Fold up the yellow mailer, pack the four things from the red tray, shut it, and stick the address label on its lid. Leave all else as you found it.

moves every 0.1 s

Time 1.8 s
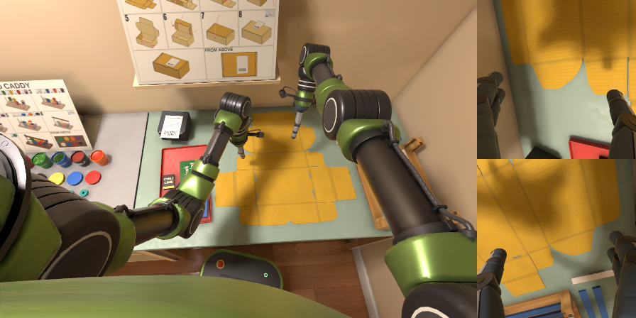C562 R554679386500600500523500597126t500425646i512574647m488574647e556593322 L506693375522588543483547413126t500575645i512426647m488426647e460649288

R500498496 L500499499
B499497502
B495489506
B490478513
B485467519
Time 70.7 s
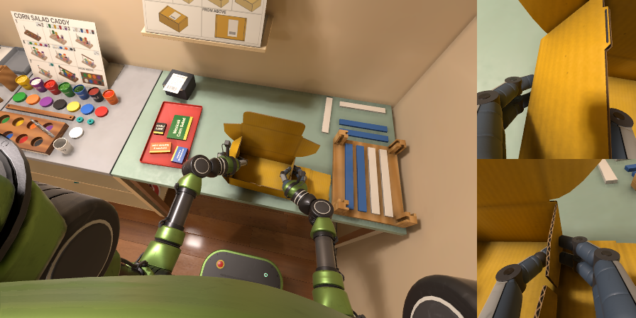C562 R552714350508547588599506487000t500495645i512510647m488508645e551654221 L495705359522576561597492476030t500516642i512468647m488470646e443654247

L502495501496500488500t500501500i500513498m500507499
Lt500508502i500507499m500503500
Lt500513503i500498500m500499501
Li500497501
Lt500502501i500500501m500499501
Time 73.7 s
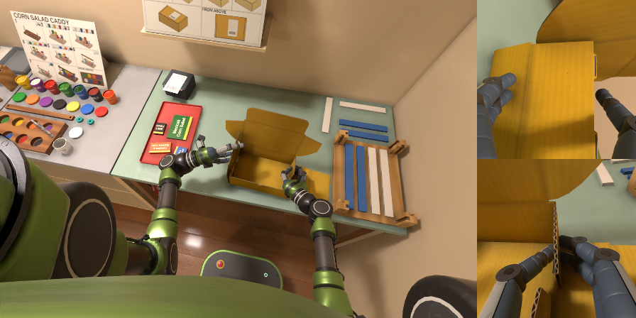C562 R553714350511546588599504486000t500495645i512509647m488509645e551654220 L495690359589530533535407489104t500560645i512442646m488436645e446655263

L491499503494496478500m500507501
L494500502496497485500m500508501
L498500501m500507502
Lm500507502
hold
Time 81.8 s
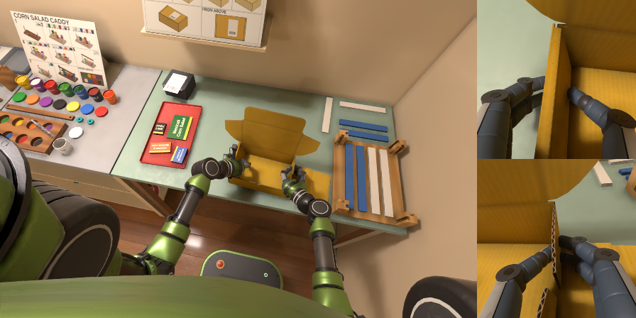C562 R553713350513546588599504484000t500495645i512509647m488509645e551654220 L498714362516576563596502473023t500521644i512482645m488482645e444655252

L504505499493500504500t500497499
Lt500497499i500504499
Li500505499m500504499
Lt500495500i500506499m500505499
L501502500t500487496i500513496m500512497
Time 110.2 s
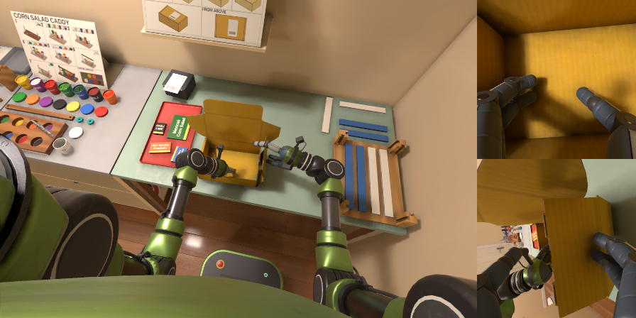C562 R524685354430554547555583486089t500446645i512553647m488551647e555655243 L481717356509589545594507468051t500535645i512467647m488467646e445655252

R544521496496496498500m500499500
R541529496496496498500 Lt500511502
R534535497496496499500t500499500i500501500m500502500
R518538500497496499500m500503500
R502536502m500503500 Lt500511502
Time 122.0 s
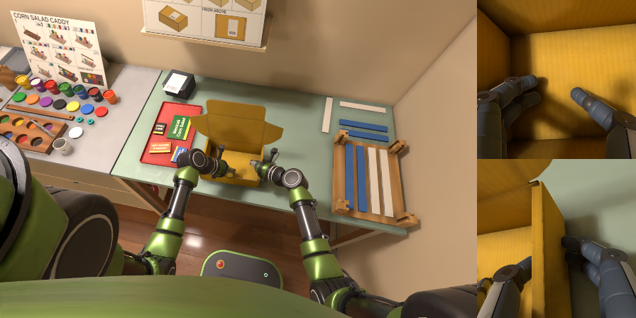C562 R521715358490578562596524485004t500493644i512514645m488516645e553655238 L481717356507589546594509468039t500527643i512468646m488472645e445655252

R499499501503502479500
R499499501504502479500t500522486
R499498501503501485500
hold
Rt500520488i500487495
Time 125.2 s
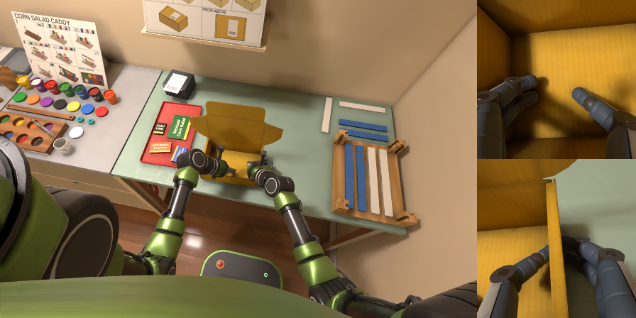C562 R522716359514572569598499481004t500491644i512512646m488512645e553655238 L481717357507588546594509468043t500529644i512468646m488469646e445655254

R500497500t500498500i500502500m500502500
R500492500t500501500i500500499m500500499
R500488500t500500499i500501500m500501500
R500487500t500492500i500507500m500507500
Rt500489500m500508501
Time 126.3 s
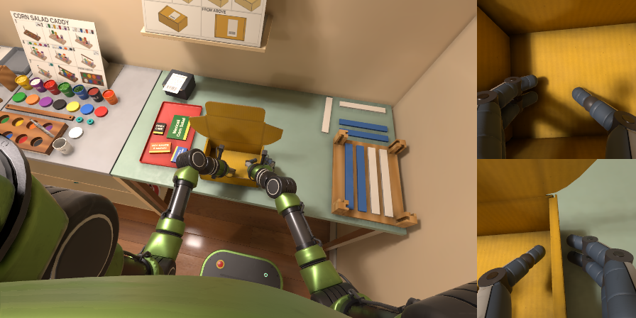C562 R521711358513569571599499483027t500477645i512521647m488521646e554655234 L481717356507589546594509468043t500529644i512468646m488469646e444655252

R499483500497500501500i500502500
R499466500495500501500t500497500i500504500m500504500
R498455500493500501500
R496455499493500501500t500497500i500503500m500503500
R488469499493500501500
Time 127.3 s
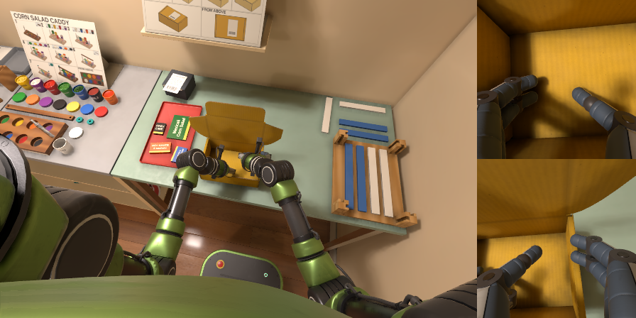C562 R515697358511577563599500483035t500473645i512526647m488525645e553655238 L481717356507589546594509468043t500528644i512468646m488469646e445655253

R500518499m500501501 L502493498499500501500
R502516499 L504475497
R510509497500497498500m500502503 L508460499500499501500
R519502495503493496500t500496500i500504500m500506504 L510454499499497501500t500504501i500496501m500497500
R525494493505490494500m500510505 L505458499499494501500
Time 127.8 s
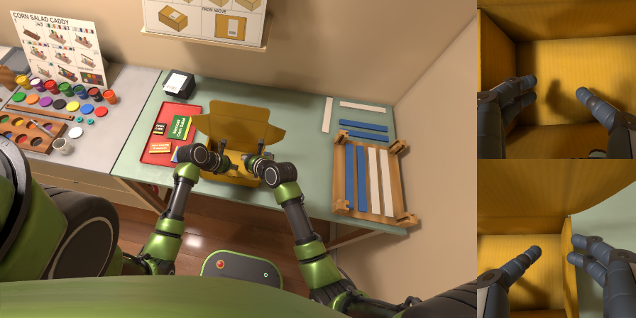C562 R519697356512575565599495488036t500471646i512527647m488522645e553655235 L484704354505589544595510470051t500534645i512466647m488466647e444654251

R527486493507489493500m500515505 L496461500499491500500t500504500i500496500m500496500
R526480493508488492500t500495500i500505500m500512501 L484468502498488500500t500505500i500495500m500495500
R524479492509488491500t500497500i500503500m500503499 L475472504497486499500i500497500
R523480492509487490500t500493500i500507500m500504499 L466478506497483499500t500507500i500494500m500494500
R523483492508487489500t500496500i500504500m500501499 L461482508497481498500t500504500i500496500m500496500
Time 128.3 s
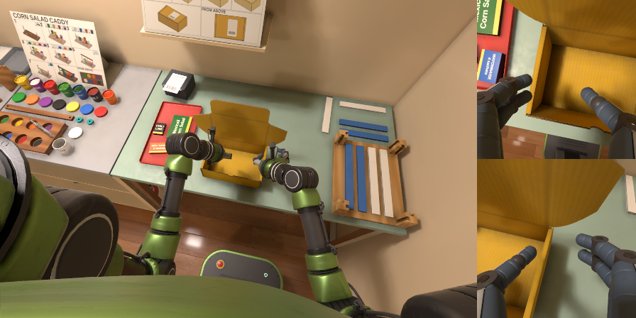C562 R530689353508565576598482505053t500464646i512534647m488536647e554655227 L474691356497591541599508490065t500542646i512460647m488460647e444655251

R524485493508487489500t500492500i500508500m500506499 L457487510496479498500t500507500i500492500m500492500
R525487492508487489500t500497500i500504500m500502499 L455490512496478497500t500503500i500496500m500496500
R525489492508487489500t500492500i500508500m500507500 L454493514496477497500t500508500i500492500m500492500
R525491491508487488500t500496500i500504500m500504500 L454496515496477497500t500504500i500496500m500496500
R524493491509488488500t500492500i500509500m500509500 L455498515496477497500t500509500i500491500m500492500
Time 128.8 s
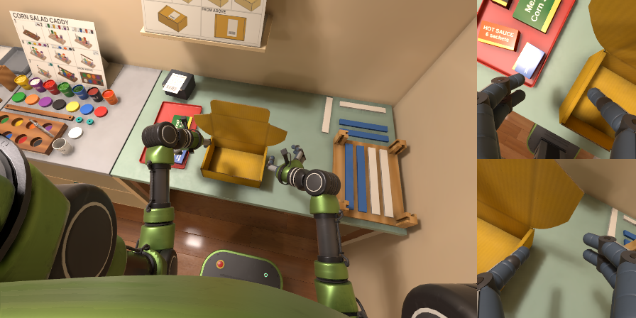C562 R541683350502554584591463522069t500456646i512542647m488542647e553654221 L454688362489594532597504523081t500549646i512452647m488452647e446655255

R524494491508488488500t500497500i500504500m500504500 L456500517496476496500t500504500i500496500m500496500
R524495491508489488500t500492500i500509500m500509500 L459502518496476496500t500508500i500491500m500491500
R525496491507489489500t500496500i500504500m500504500 L462504520496476495500t500504500i500496500m500495500
R524497492507490489500t500491500i500509500m500509500 L467505522496477495500t500508500i500491500m500491500
R522497493507491490500 L472506523497477495500t500505500i500496500m500496500
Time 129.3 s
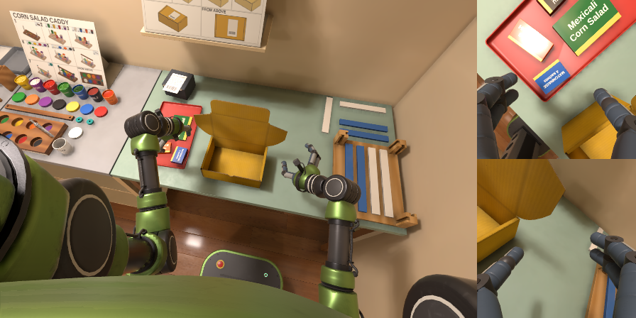C562 R551681346495544590578445531088t500447646i512552647m488552647e550653218 L437689372487597521582499557101t500559646i512442647m488441647e445655266

R515498495505494493500 L477507525497478495500t500508500i500492500m500492500
L482508527496478494500t500505500i500495500m500495500
L487509529496479494500t500508500i500492500m500492500
L492509530497479494500t500505500
L496510530497479495500t500508500i500492500m500493500
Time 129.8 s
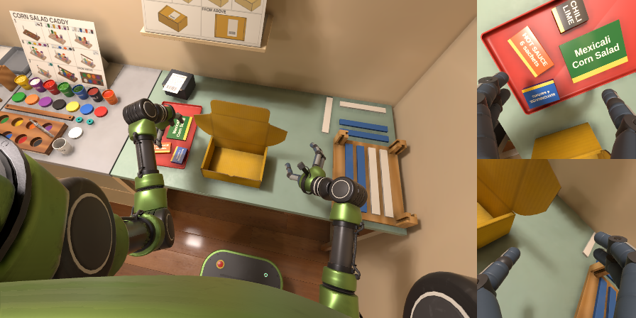C562 R554681346494542591574441532094t500444646i512555647m488556647e549653217 L430694384490599510559497581121t500569646i512432647m488432647e442653279

L499510530497480495500t500505500i500495500
L503510530497481495500t500507498i500493498m500493498
L506510530498482495500
L508509529498482495500t500507497i500493497m500493497
L509509528498483495500t500502499i500498499m500498499
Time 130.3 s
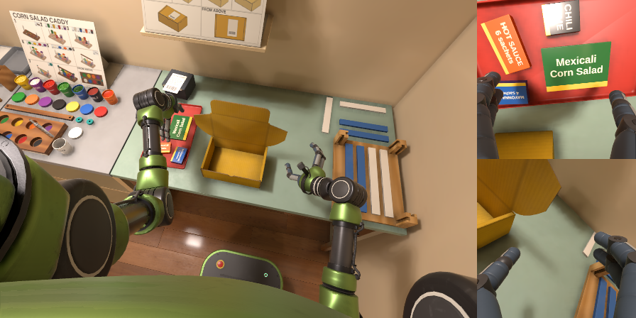C562 R554681345494542591574441532094t500444646i512555647m488556647e549653217 L432699398496600503533498595126t500579643i512422645m488423645e441648292

L509509527499484495500t500507496i500493496m500493496
L509508524499486496500m500494496
L507505516500490498500
L504502507500495499500
Li500499499
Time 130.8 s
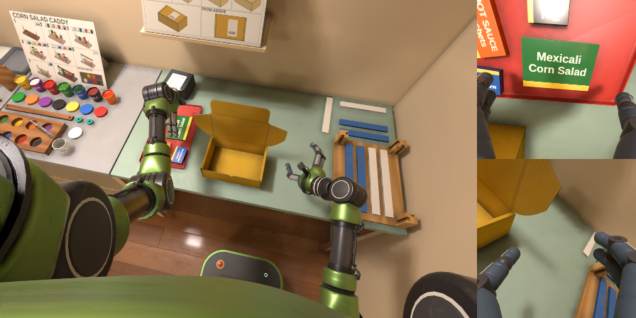C562 R554681345494542591574441532094t500444646i512555647m488556647e549653217 L435701406500600501517499599126t500584640i512417641m488417641e441644301

hold
hold
L500499499
hold
R501500498
R501499498
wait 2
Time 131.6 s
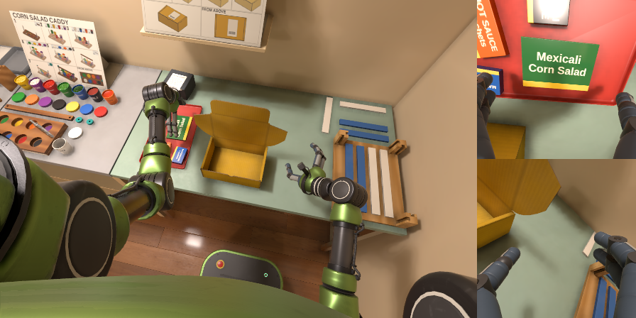C562 R554681345494542591574441532094t500444646i512555647m488556647e549653217 L435701406501600501517498599126t500585640i512416641m488416641e441644301

hold
L500514500
L499528501
L499534501
L500529501
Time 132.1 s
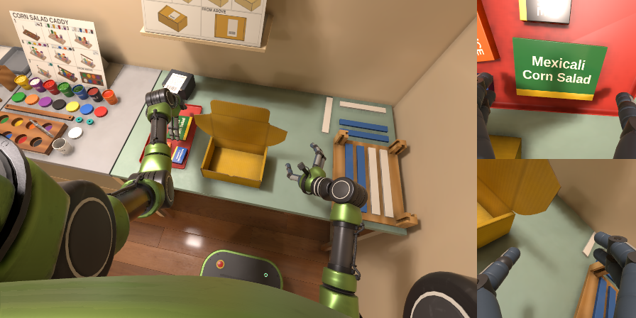C562 R554681345494542591574441532094t500444646i512555647m488556647e549653217 L435711406501600501517499599126t500585640i512416641m488416641e441644303

L500524500
L500520500
L500513499
hold
hold
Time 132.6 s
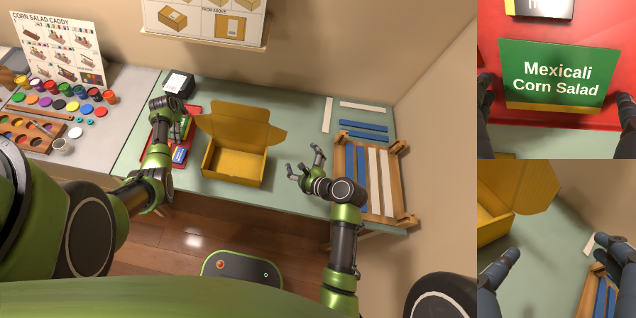C562 R554681345494542591574441532094t500444646i512555647m488556647e549653217 L435717407501600501517499599126t500585640i512416641m488416641e441643304

hold
Lt500496503i500504503m500503503
Lt500488506i500512506m500511506
Lt500487505i500512505m500512505
Lt500487503i500512503m500514503
Lt500493501i500508501m500508501
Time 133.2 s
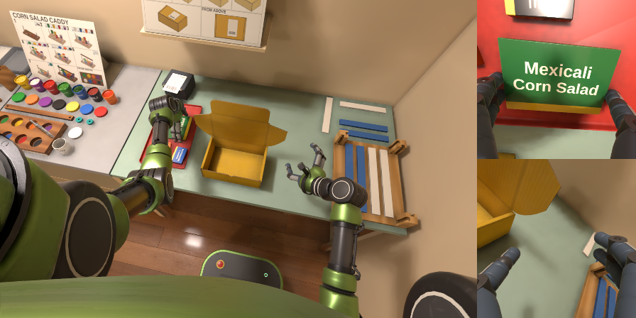C562 R554681345494542591574441532094t500444646i512555647m488556647e549653217 L435717407501600501517499599126t500572645i512428646m488429646e441643304

Lt500498501i500502501m500502501
Lt500494503i500504502m500504502
Lt500490504i500507503m500507503
L500498499t500489503i500509503m500509503
L500492499
L500484499t500489503
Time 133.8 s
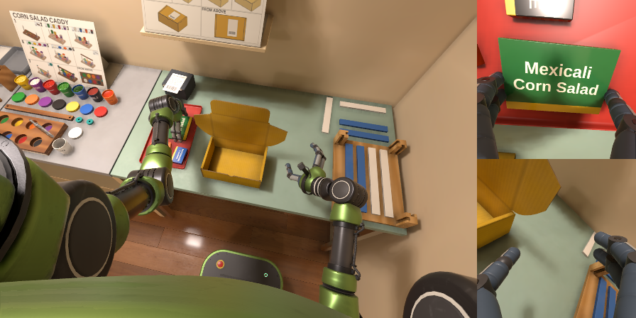C562 R554681345494542591574441532094t500444646i512555647m488556647e549653217 L435717407501600501517498599126t500571645i512429646m488429646e441643304

L500474498
L501468498
L500475498
hold
L500496499
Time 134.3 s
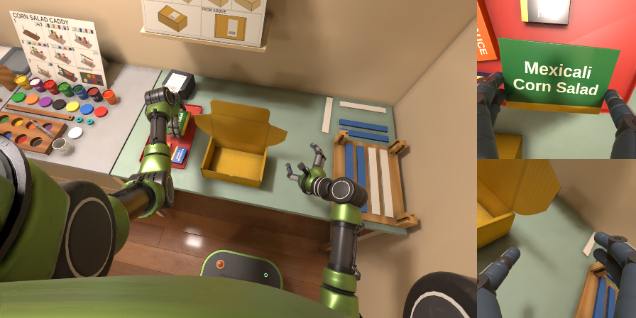C562 R554681345494542591574441532094t500444646i512555647m488556647e549653217 L435707406500600502517498599126t500571645i512429646m488429646e441644302

hold
hold
L500494482498509501500
L501488464497517501500
L502484449496525502500
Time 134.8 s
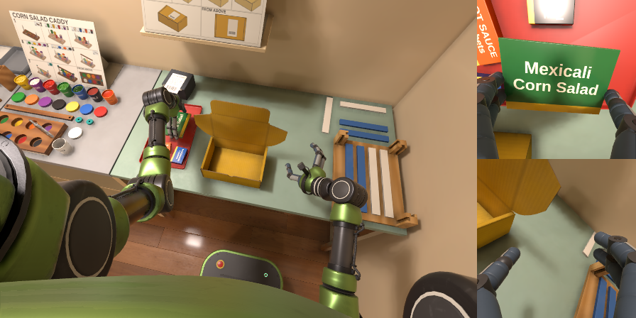C562 R554681345494542591574441532094t500444646i512555647m488556647e549653216 L435705401500600500525501597126t500571645i512429646m488429646e441646298

L505482445496528502500
L511483444496531501500
L516483446497533500500
L524484448498535500500
L532484451499537500500
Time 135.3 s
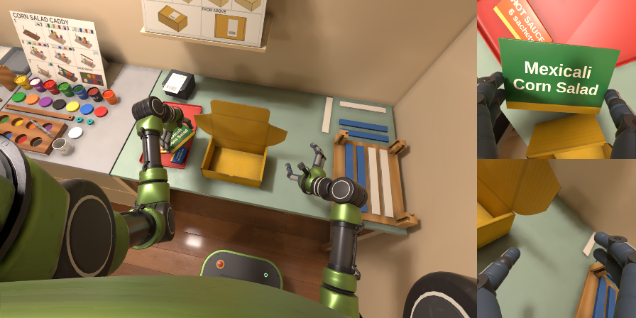C562 R554681345494542591574441532094t500444646i512555647m488556647e549653217 L440698378497600497566505575126t500571645i512429646m488429646e442652282

L542485455499538500500
L549486460499538499500
L555489465500537498500
L559492470500536498500
L561495475501534498500
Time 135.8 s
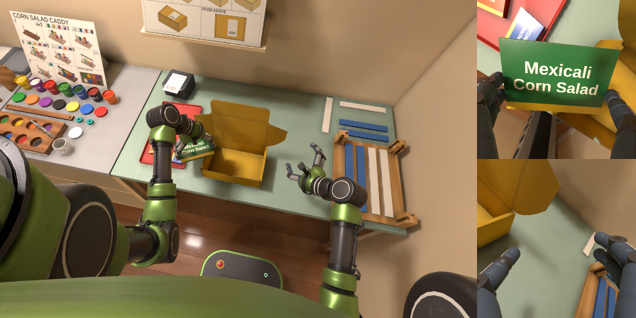C562 R554681345494542591574441532094t500444646i512555647m488556647e549653217 L461693361496600499596504527126t500571645i512429646m488429646e446654272

L561499479501532498500
L558505483501529497500
L554510487500525497500
L545517491500520498500
L536523494500515498500
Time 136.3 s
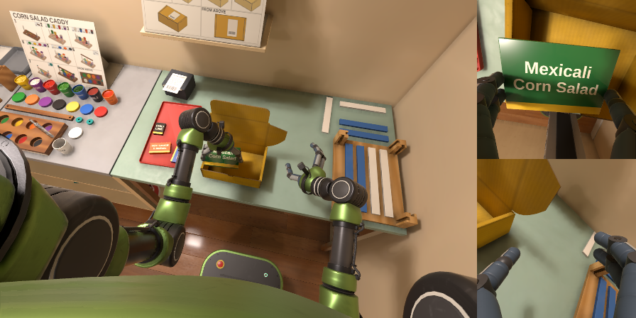C562 R554681345494542591574441532094t500444646i512555647m488556647e549653217 L485696354499600502599502485126t500571645i512429646m488429646e449654272

L522531496
L511537498500504499500
L503540499
L500539499
L499531499
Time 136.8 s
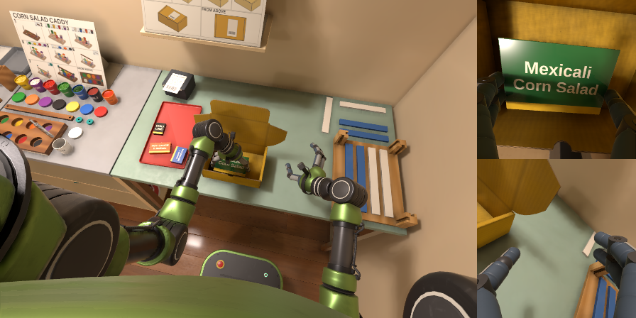C562 R554681345494542591574441532094t500444646i512555647m488556647e549653217 L491712353500600501597501477126t500571645i512429646m488429646e450654273

L499523500t500492502i500506502m500507502
L500512500t500497501i500502501m500502501
Lt500501500i500499500m500499500
Lt500502500i500498500m500498500
Lt500503500i500497500m500497500
